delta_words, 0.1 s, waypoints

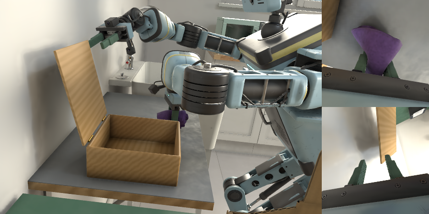R -184 116 815, -41 33 -85, 88 -11 -47, 45. L 73 376 854, 0 100 0, -21 0 98, 31. Base. Camera 404, 3 35 94, 100 -9 0

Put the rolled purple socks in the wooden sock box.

R right 0 ccw 1 L left 3 up 63 near 4 tipaway 0 close 3 B500500500
